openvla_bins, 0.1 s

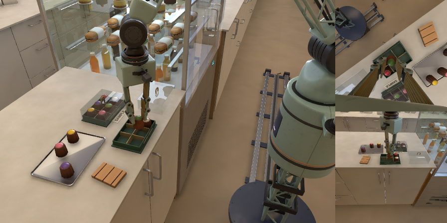R -115 15 1021, -3 79 61, -89 25 -37, 36. Base. Camera 748, 1 -79 -61

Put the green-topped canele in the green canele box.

129 128 129 128 128 128 52 128 128 128
